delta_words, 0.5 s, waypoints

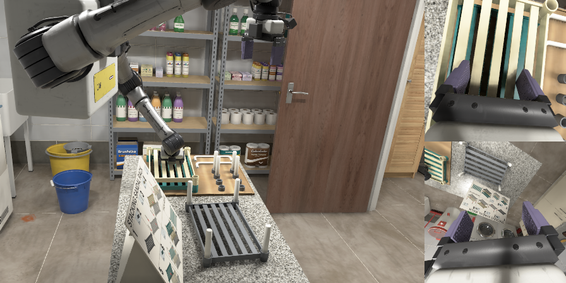R 148 131 1086, 1 100 2, 69 1 -72, 94. L -145 684 1600, -11 73 68, 99 0 16, 89. Base. Camera 1567, 2 34 94, 100 -7 0

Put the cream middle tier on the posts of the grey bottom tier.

R right 0 L up 13 close 15 B500500500
